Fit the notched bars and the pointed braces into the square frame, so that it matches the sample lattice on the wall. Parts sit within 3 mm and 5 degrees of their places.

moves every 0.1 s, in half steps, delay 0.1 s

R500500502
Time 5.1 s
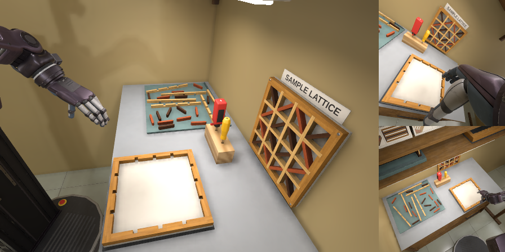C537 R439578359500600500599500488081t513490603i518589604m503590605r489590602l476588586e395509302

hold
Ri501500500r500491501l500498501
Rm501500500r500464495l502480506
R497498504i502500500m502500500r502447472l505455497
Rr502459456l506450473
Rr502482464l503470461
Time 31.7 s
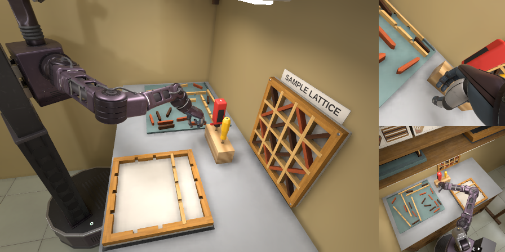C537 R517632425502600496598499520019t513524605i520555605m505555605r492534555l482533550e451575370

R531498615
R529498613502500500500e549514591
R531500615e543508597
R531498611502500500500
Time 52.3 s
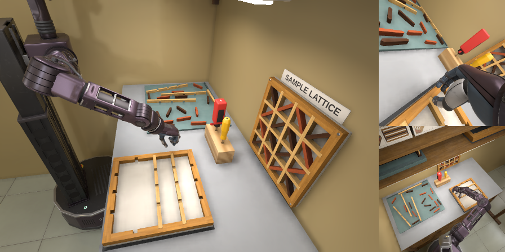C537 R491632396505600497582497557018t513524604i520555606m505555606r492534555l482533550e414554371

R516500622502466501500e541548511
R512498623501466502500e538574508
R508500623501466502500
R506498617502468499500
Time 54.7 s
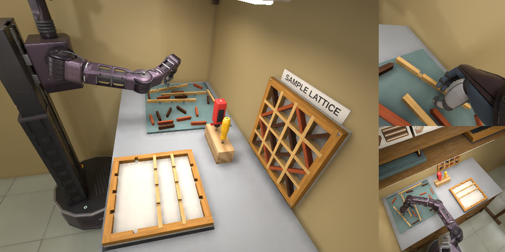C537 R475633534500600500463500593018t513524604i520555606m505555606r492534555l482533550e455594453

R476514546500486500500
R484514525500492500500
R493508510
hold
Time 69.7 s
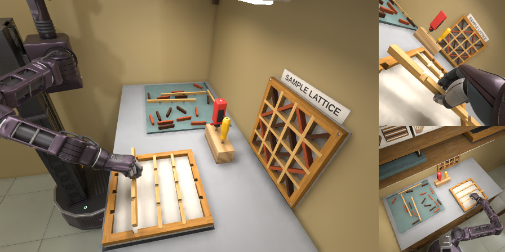C537 R464633354530596499593471521007t512528604i520548605m505548605r491536547l482536543e369574361

R501512504
R501512504498502499500
R501510504
R501510502498502501500
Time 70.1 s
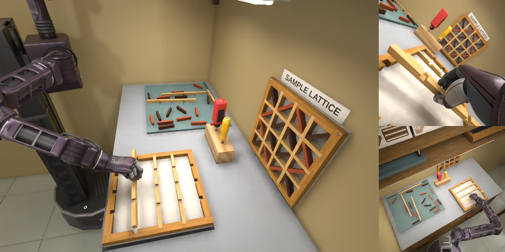C537 R464636355530595498593471520007t512528604i520548605m505548605r491536547l482536543e370575361

R501512502498502501500
R501512504
R501510504
R501510504
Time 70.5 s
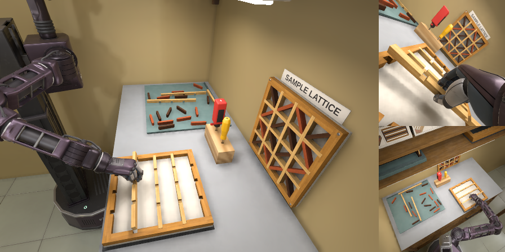C537 R464639354530595496594471520007t512528604i520548605m505548605r491536547l482536543e370575361

R501512502
R501512502
R501512502
R501510504
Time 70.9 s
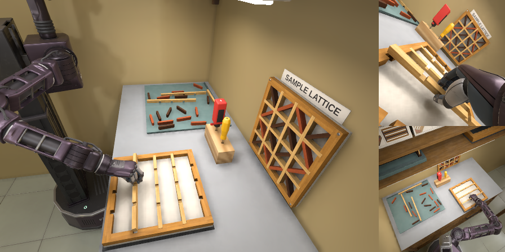C537 R464641354530595496594471520007t512528604i520548605m505548605r491536547l482536543e371577361

R501508502
R501504502
R500504500
R498502501e492512502
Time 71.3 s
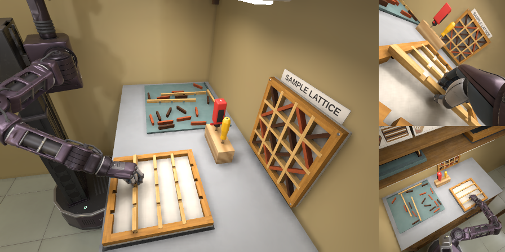C537 R464643354530595496594471520007t512528604i520548605m505548605r491536547l482536543e371579361

R496500501499500502500t501513496i498493497
R497500503497502511500
R501500504495500518500
R503500503496500522500
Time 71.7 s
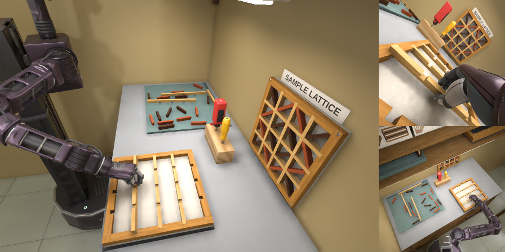C537 R464643354528596496594474519007t512529604i520549605m505549605r491536547l482536543e372577361

R503502503496500522500
R505504505494500524500
R505508505494500523500
R504510505
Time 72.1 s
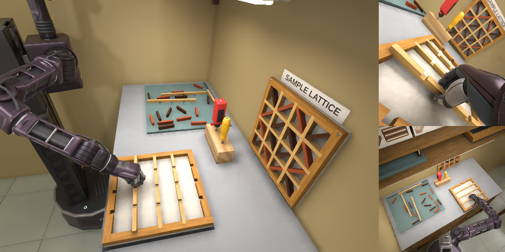C537 R464644354513599493597489520007t512529604i520549605m505549605r491536547l482536543e382566361

R501510504
R501510502
R501510502
hold
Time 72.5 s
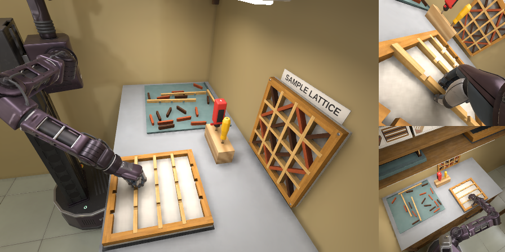C537 R464646354507599491598495520007t512529604i520548605m505549605r491536547l482536543e386564361

R502500501
hold
hold
R499500504
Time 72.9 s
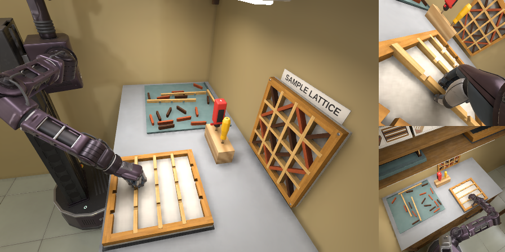C537 R464646354507599491598495520007t512529604i520548605m505549605r491536547l482536543e386564361

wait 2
Rt501509497i499494498m500495498
Rt500503499i500498499m500498499
Rt500499500i500501500m500501500
Rt500497500i500503500m500503500
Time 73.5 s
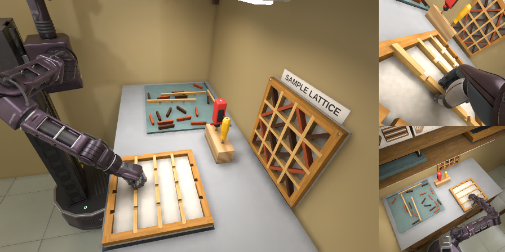C537 R464646354507599491598495520008t512528604i520549605m505549605r491536547l482536543e386564361

Rt500496500i500504500m500504500
Rt500496500
hold
Rt500497500
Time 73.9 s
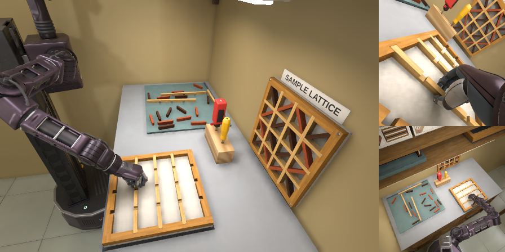C537 R464646354507599491598495520014t512526604i520553605m505553605r491536547l482536543e386564361

Rt500497501
Rt501497501
Rt501497501
hold
Rt501497501
hold
Rt501496500
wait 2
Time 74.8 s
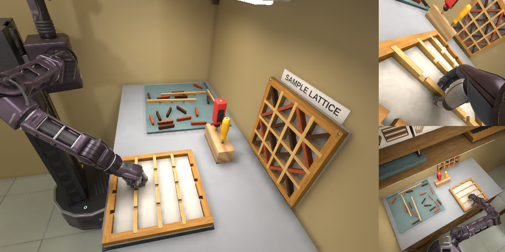C537 R464646354507599491598495520017t512524604i520553605m505554605r491536547l482536543e386564361

hold
Rt500498501
R501498502
R501492502
R501484502
R501470504t500501500i500501500m500501500r500500501l500500501
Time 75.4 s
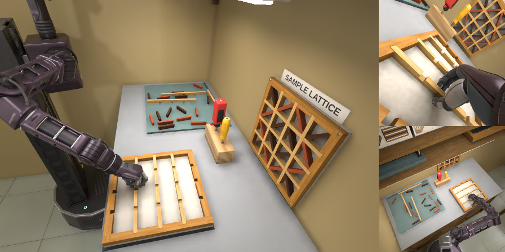C537 R464646354507599491598495520019t512522605i520553605m505554605r491536547l482536543e386564361

R499454504t500502500r500499504l501497503
R499444504i500501500r500499503l500499503
R499442504r500499505l500499504
R501450502m501501500r500499504l500499503
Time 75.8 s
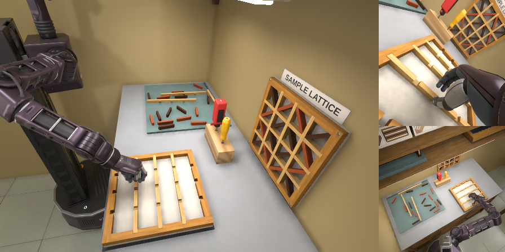C537 R464638355507599491598495520019t512523605i520554605m505554605r492535550l482534546e384558362

R501466502r500499504
R501482502r500500502l501499502
R503492503r500500501
Rl500500501
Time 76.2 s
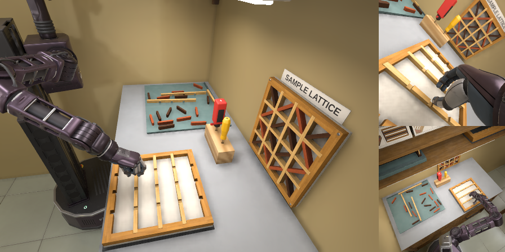C537 R464631354507599491598495520019t512523605i520554605m506555605r492534555l482533549e382554363

hold
hold
hold
B499499507
B498496519
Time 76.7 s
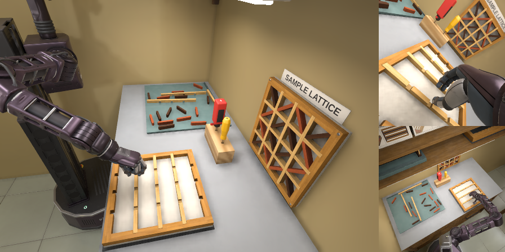C537 R464630354507599491598495520019t512523605i520554605m506555605r492534555l482532550e383554363

B496493534
B494491546
R500500502 B493489558
B492487568
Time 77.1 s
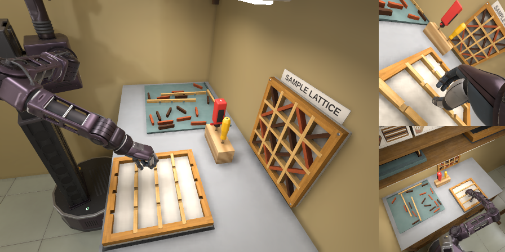C537 R475631364508599492595495530019t512523605i520554605m506555605r492534555l482532550e391554364

B491485574
B491484578
B491484579
B491484578
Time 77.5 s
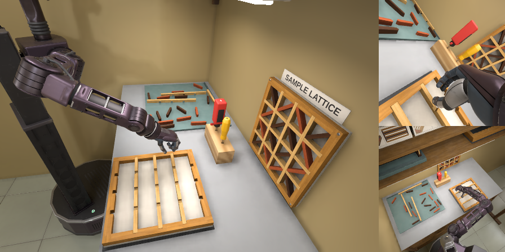C537 R493630386510599494587495550019t512523605i520554605m506555605r492534555l482532550e410554368

B491485574
B493487566
B494489556
B495491545
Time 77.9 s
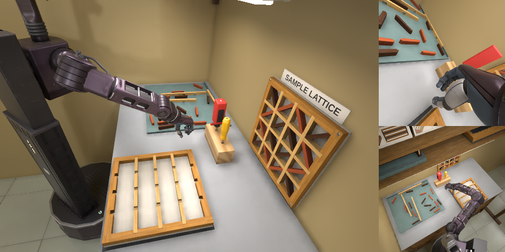C537 R506630411511599496575495566019t512523605i520554605m506555605r492534555l482532550e429554377

B496494532
B497497518
hold
hold
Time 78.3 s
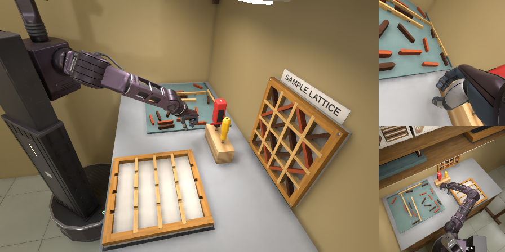C537 R510630421511599497569495572019t512523605i520554605m506555605r492534555l482532550e438554382

hold
hold
hold
E491500
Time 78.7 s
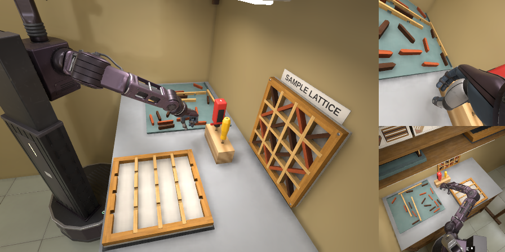C537 R510630421511599497569495572019t512523605i520554605m506555605r492534555l482532550e438554382

E469500
E442500
E426500
E433500
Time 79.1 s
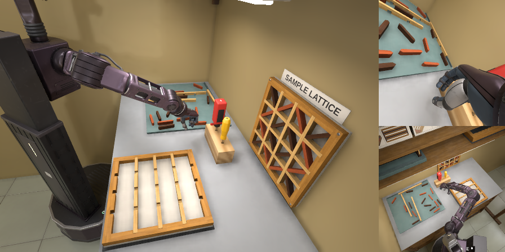C537 R510630421511599497569495572019t512523605i520554605m506555605r492534555l482532550e438554382

E456500
hold
hold
hold
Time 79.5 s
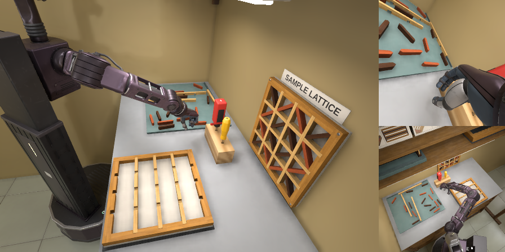C537 R510630421511599497569495572019t512523605i520554605m506555605r492534555l482532550e438554382

hold
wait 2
R498498516500496500500
R498498532500492500500
R498500552500488502500
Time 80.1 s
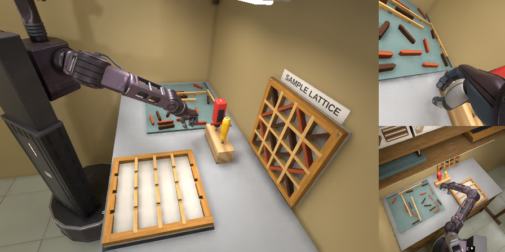C537 R510630423511599497568495573019t512523605i520554605m506555605r492534555l482532550e438554382

R498500570500484502500
R499500590500478502500
R497500608500472502500
R497502618500470504500e550526540
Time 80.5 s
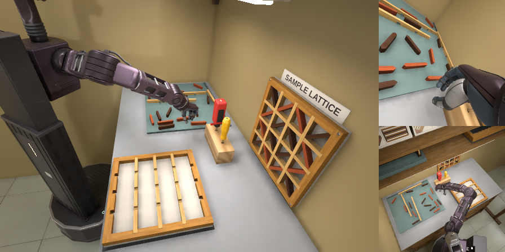C537 R510630437510599498559495581019t512523605i520554605m506555605r492534555l482532550e443553387

R497502618500470504500
R499500618500470504500
R497500616500470504500
R497500618500470504500
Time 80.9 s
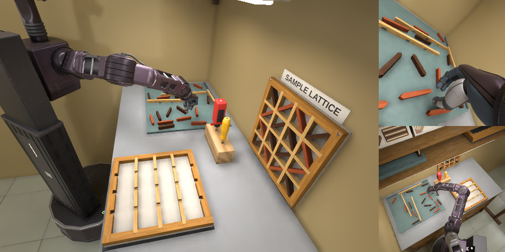C537 R510631457508600500543497590019t512523605i520554605m506555605r492534555l482532550e453558396

R497500616500472502500
R497500616500472502500
R497500616500470502500
R499500616500470502500
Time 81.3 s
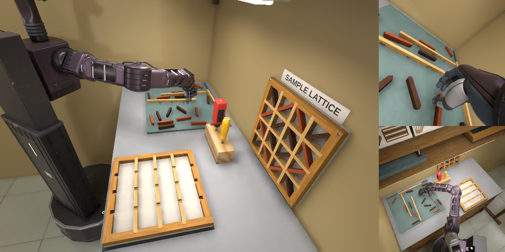C537 R509631482505600501522498598019t512523605i520554605m506555605r492534555l482532550e463569407

R499500616500470502500
R497502616500472502500
R495504616498472502500e519548622
R497506612498472502500
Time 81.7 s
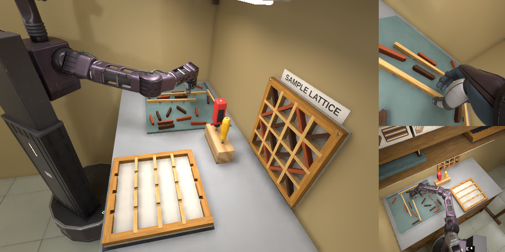C537 R509632505502600501502499600019t512523605i520554605m506555605r492534555l482532550e469583426

R499506606498472502500
R497510590500476502500
R496512572500482500500
R496512546500490498500
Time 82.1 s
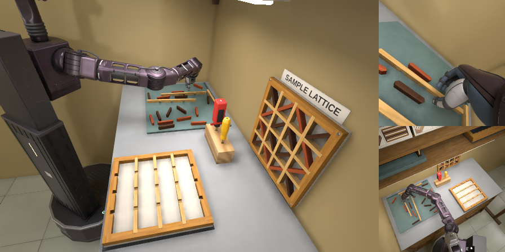C537 R509633525499600500484500599019t512523605i520554605m506555605r492534555l482532550e470589452

R496512526500494498500
hold
R498502502
hold
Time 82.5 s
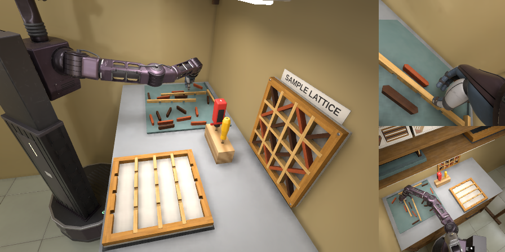C537 R509636530500600500480500598019t512523605i520554605m506555605r492534555l482532550e468589463

hold
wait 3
R496498496
R496498494
hold
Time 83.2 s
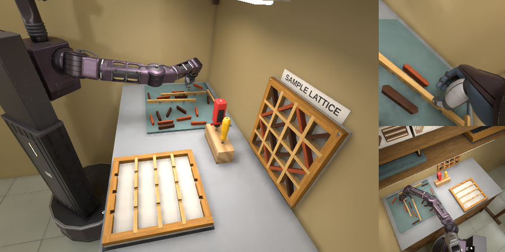C537 R509636530500600500480500598019t512523605i520554605m506555605r492534555l482532550e468589462

hold
hold
R496510500
R496522500
R496532500
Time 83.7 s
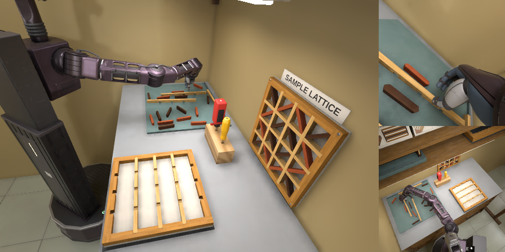C537 R509636530500600500480500598019t512523605i520554605m506555605r492534555l482532550e468590462

R498534500498500500500
R498532498
R496526498
R496518498
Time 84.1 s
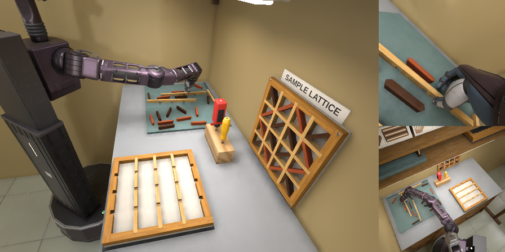C537 R509643530500600499480501598019t512523605i520554605m506555605r492534555l482532550e467592464

R498512498
hold
hold
hold
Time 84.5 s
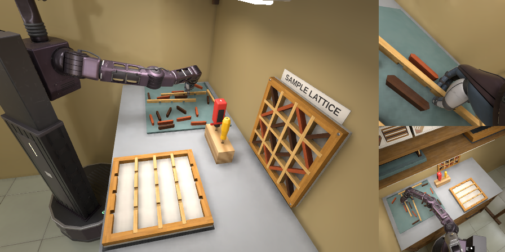C537 R509646529500600499480501598019t512523605i520554605m506555605r492534555l482532550e466594465

Rt500506500i500496501m500494500
hold
Rt500506500i500495500m500494500
Rt500506500i500493500m500494500
Rt500501499m500499499
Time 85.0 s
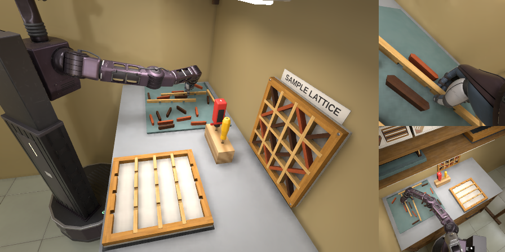C537 R509646529500600499480501598010t512528605i520551606m506550606r492534555l482532550e466594465

Rt501506498i499497498m499497498
Rt501512496i498496497m499495497r500500498l501501498
Rt502516495i498495497m499494497
R496498500i499494498r500500497l501500498
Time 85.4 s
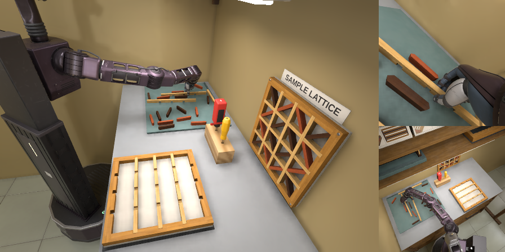C537 R509646529500600499480501598009t512528605i520549606m505549605r492534555l482533550e466594465

Rt502514495l500500498
Ri499493497r500500498l500500498
Rr500500498l500500498
R498494500
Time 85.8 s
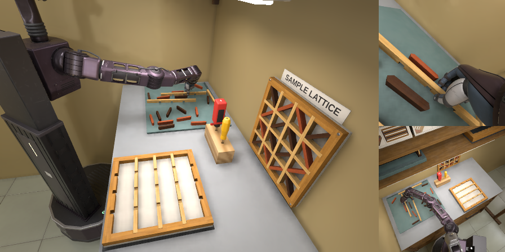C537 R508646530500600499480501598007t513529604i520550606m505549605r492534552l482533547e466594465

R498484500t501513496r500500498l500501498
R496470498
R498450492502502500500r500501498l500501498
R500434480502508500500
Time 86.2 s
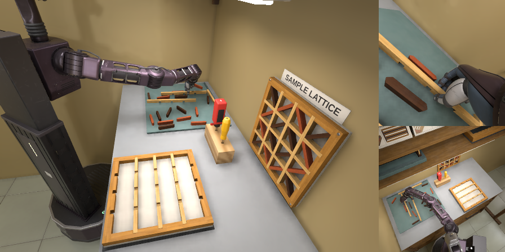C537 R508644530500600499480501598007t512529605i520549605m505549605r492534549l482534544e467593464

R504432450504524500500
R505440418508538500500i499493498r500501499l500501499
R505456392512546500500
R503468386516550500500
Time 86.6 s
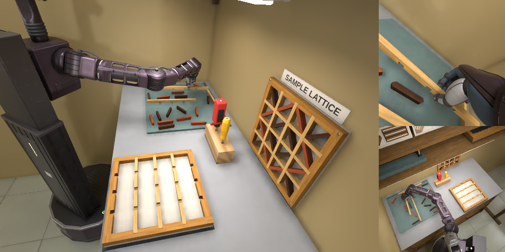C537 R510632521501600502494498600007t512529605i520549605m505549605r492535548l482535543e470588446

R501480386518550500500
R499488386518550500500
R495494400516542500500
R495498416514536500500
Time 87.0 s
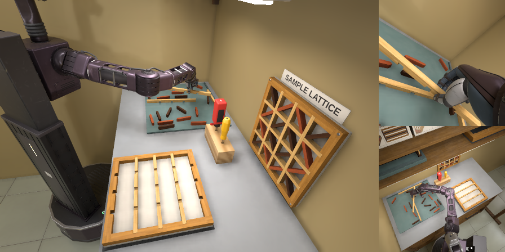C537 R511627499504599513527487595007t512529605i520549605m505549605r492535547l482535543e467577417

R496500428512532502500
R496500434510530502500e476418476
R494500442508526502500e480412494
R492500450506524502500
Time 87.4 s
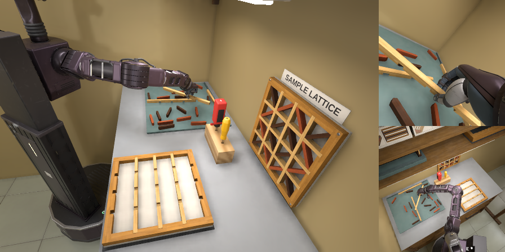C537 R510627483507598520549479585007t512529605i520549605m505549605r492535547l482535543e461563405

R492498450508524502500
R490500436510530502500
R487500414512540504500e468456478
R483500400512548506500t500514495m500494498r499501499e462462468
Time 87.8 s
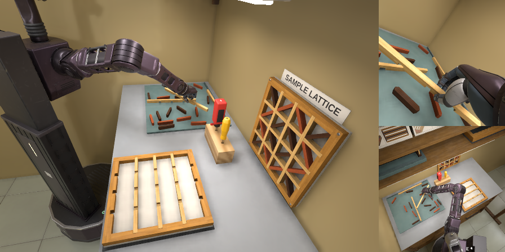C537 R509627472510596524563475573007t512529605i520549605m505549605r492535547l482535543e457549405

R481498398510552506500e458474460
R481500400508552506500e458478462
R479500404506552508500e458484462
R477500408504552508500e462482470
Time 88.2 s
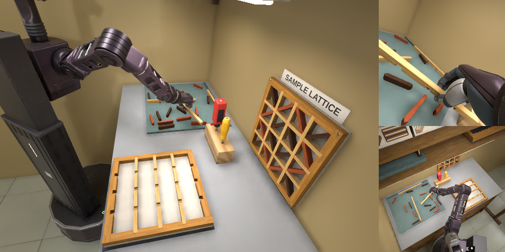C537 R506627452516595527585473546007t511530604i520549605m505550606r491536547l482535542e449542398

R475500412502552508500e464482474
R473500414500554508500e466482480
R473500416500552510500e468482482
R471498420498552510500e470484486
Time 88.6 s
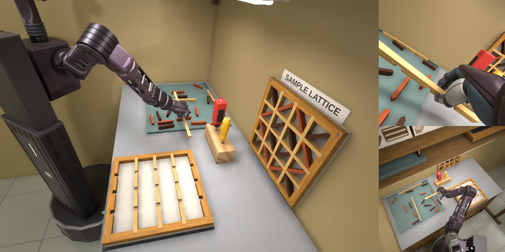C537 R503627436520595524596476516007t511530604i520549605m505550606r491536547l482535542e441538392

R471498422496552508500t503513496m500493497e476482492
R471500426494552508500e486480506
R472500428494552508500e494474516
R470500430492552508500e500474522
